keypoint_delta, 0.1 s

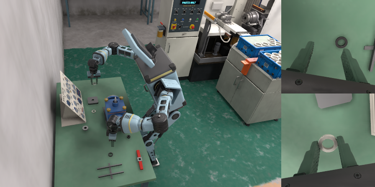R -330 1219 1616, 0 100 1, -96 0 -27, 33. L -99 1259 989, 0 100 1, -2 0 -100, 51. Base. Camera 1357, 5 63 78, 100 -8 0

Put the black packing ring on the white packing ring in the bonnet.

R527479460471500490533500508 L491533470498500499496500499 B500500500
